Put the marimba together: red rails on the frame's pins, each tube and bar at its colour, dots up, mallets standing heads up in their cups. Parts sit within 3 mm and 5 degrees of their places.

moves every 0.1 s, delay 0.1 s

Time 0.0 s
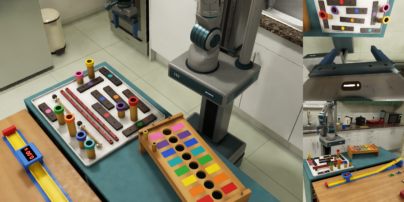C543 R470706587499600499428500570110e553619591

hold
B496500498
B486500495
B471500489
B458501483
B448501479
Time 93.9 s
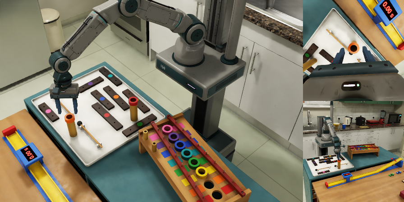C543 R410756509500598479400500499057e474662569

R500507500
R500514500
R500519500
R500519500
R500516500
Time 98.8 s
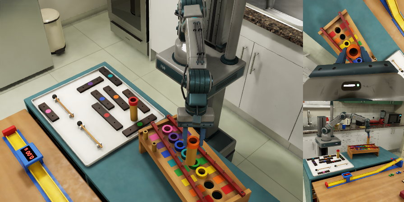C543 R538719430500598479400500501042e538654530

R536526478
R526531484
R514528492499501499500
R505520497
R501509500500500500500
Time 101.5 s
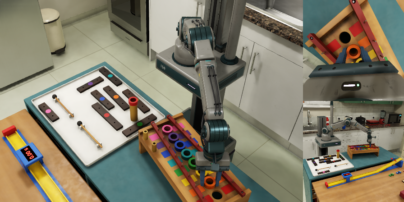C543 R550761423500598478400500502041e544673518

R500500500
hold
R500498500
R500491500
R499482502
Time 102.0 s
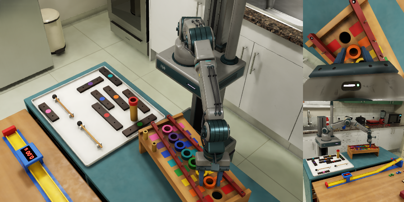C543 R551758423500598478400500501050e544673518

R493475510
R486473520499499500500
R479475531498497500500
R474481540499497500507
R472487543499497500500
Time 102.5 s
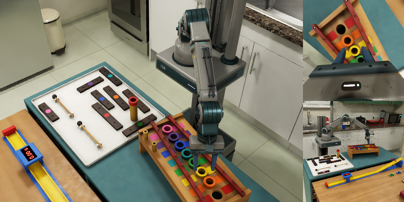C543 R542747435500597476400500498056e538655530

R472491543499496500500
R471494544498496499500
R471496545498497499500
R471497545499497500500
R471498544499497500500
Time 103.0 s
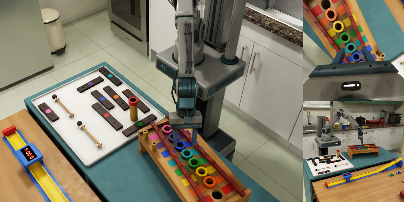C543 R526744459502596473400500492057e528638548

R471499544499497499500
R471500544499496499500
R471501544498496500500
R472501543498497500500
R472502544499497499500
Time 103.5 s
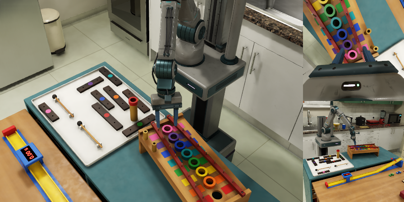C543 R511744483504595469401500486057e520630566

R471503544499497499500
R471503544498497500500
R472504544498496500500
R472505544498496499500
R470506543498497499500
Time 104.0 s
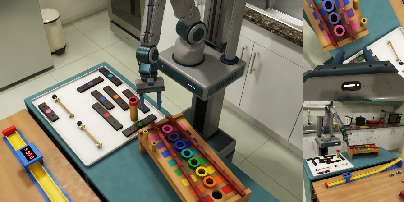C543 R496746507507594466402500479057e512627583

R471507543499497499500
R472508543499496499500
R474509539498497500500e486503525
R477510535498498500500
R484510524499498500500
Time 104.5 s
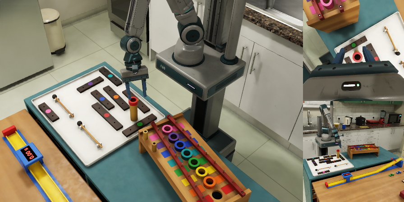C543 R481751528509593464403500474057e504628597

R491509514
R496506506
hold
hold
hold
R500507500
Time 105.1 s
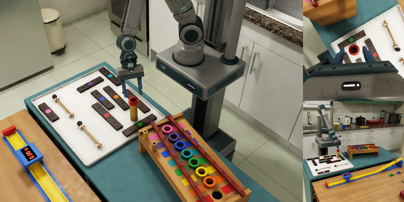C543 R478753532510593464404500473057e501630600

R500514500
R499519500
R499520500
R500517500
R500511500
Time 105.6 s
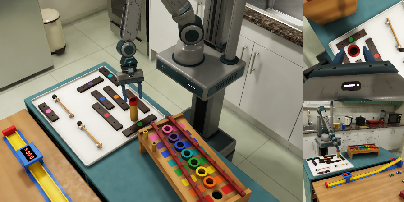C543 R478762532510593464404500473057e493635597

R501505500500500501500
hold
hold
R499500500
R499500500500500500460
R500500500500500500460
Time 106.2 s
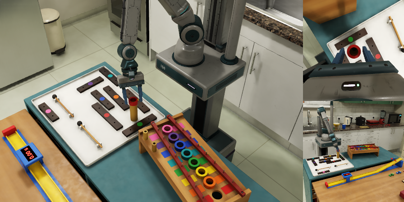C543 R478764532509593464404499473057e492635597

R500500500500500500460
R500500500500500500490
R500500500500500500490
R500500500500500500490
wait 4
R500490500
R500478500
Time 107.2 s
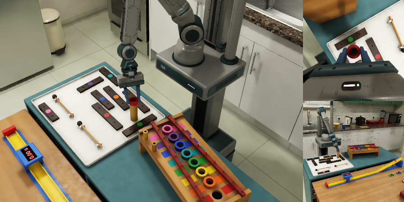C543 R478764532509593464404499473040e493634597

R501464498
R503454495500501500500
R508449488
R513451481500501500500
R517456473500502500500
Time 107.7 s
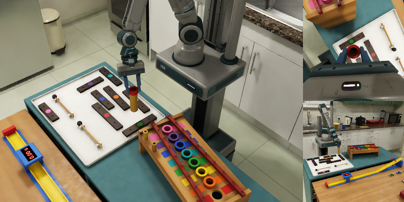C543 R481741529509593464403499474040e515623599

R520462467500502499500
R524467463500502499500
R525472460500503500500
R527477458500503500500
R528481456499503500500
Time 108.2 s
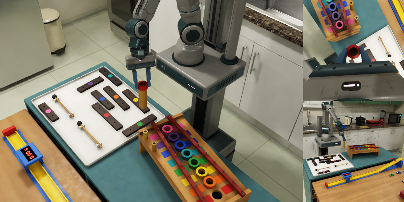C543 R493723510507593464402499479040e526621594

R528485455499503500500
R529487454500503500500
R530490454500503500500
R530492454499503500500
R530494453499503500500
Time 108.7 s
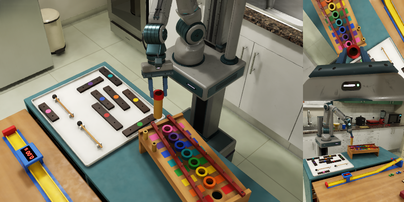C543 R509715485505593464401499484040e522624583

R530496453500504500500
R530498453500504500500
R530499454499503500500
R530501454499503500500
R530503454499503500500
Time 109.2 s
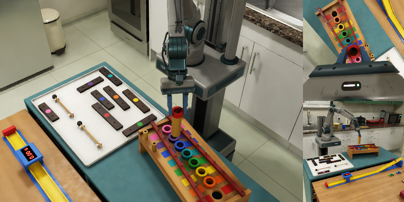C543 R525714460503593463401500490040e522631562

R531505453499503500500
R530506454500504500500
R530508454500504500500
R530511454499503500500
R529514455499503500500
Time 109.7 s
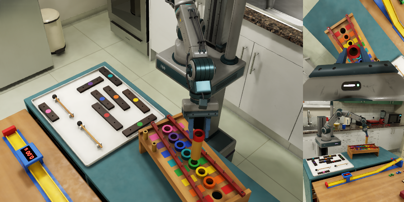C543 R542717434501593463400500497040e529646539

R528516456499503500500
R526520461499502500500
R522522467499502500500
R513520479
R506516490
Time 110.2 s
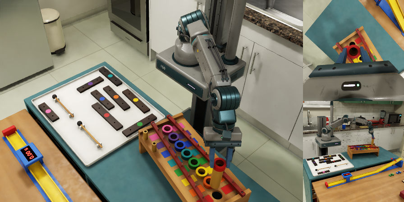C543 R556728414499593463400500501040e540667521

R501508497
hold
hold
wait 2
R500500500
R500502500
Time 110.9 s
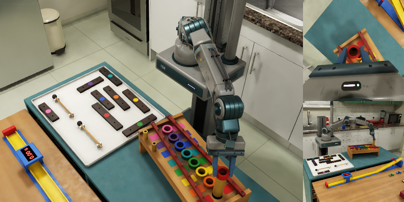C543 R556731412499593462400500501040e540668520

R500504501499501499500
R499507501
R499508500
R500512500
R500518500
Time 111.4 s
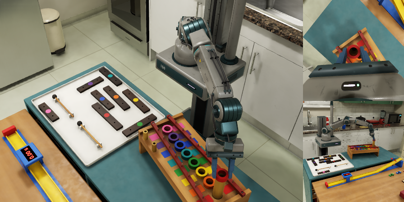C543 R556735412500592462400501502040e540668520

R500524501
R500529500
R500531500
R500532500e496512495
R500530501
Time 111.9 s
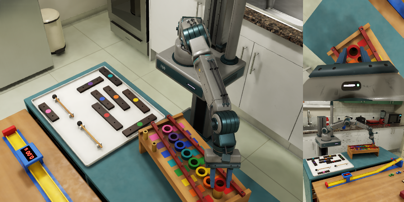C543 R556751412500592462400501502040e539674518

R500525500
R500519500
R500512500
R500507501
hold
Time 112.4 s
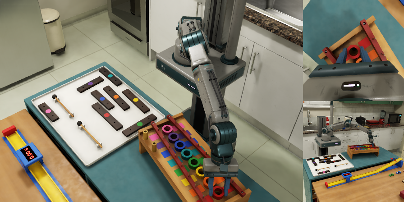C543 R556760412500592462400501502040e539677516

R500500500500500500513
hold
hold
hold
R500494501
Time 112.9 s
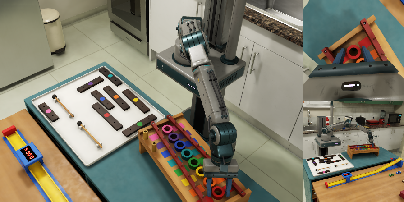C543 R556760412500592462400501502053e539678516

R500486501
R496476505499499500500
R488467512499498500500
R479466521499496500500
R473473530499495499500
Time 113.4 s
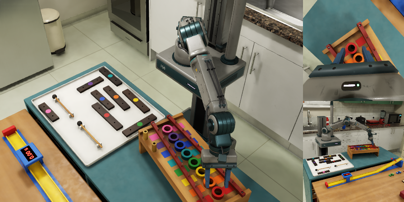C543 R550746419501592460400501498053e534666522

R468482536498494499497
R466487538498494500500
R465491539498494500500
R466495539498493499500
R465498540498493499500
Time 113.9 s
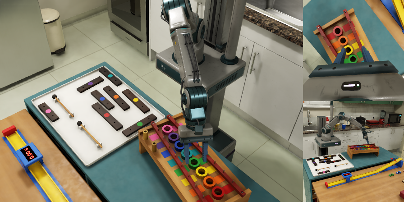C543 R534741437506590457401501487050e518648540

R464499540498493500500
R465500539499493500500
R465502539499494499500e465494535
R465504539498494499500
R465505540498493499500
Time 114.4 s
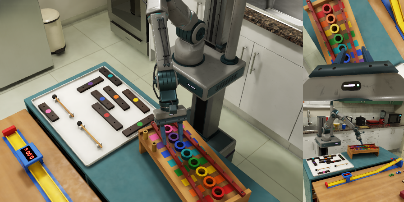C543 R514742459512588454403500475050e501642559

R466505539498493499500
R465507539498494499500
R465507539498494499500
R465508539498493499500
R465509538498493499500
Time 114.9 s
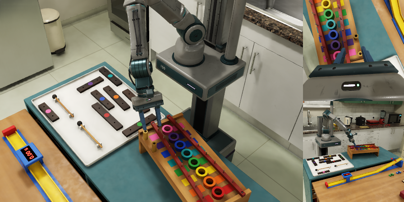C543 R496745480519586453407500463050e484645581

R466511538498494499500
R466511539498494499500
R466512539498494499500
R466513538498494499500
R467515537499493499500
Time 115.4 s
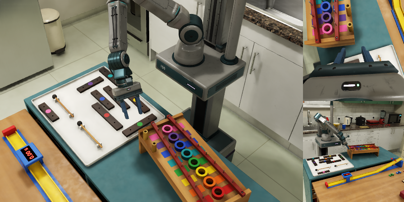C543 R477751501526584452412500453050e469656604

R467516537499494499500
R467517537498494498500
R467518537498494498500e486534538
R467520537498494499500e489534534
R469523536499494500500e492532529
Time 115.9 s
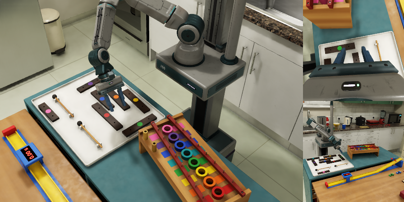C543 R459761521533581452418500443050e462674625

R471526534499494499500
R473529530499495499500
R478532525499496499500
R485529517
R492522509500499500500
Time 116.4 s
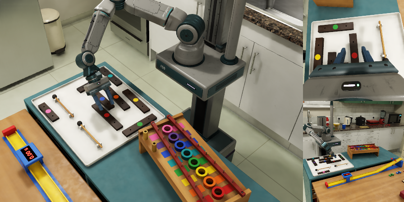C543 R446776536539580454423500436050e458690634

R497514503
hold
hold
hold
hold
R500507500
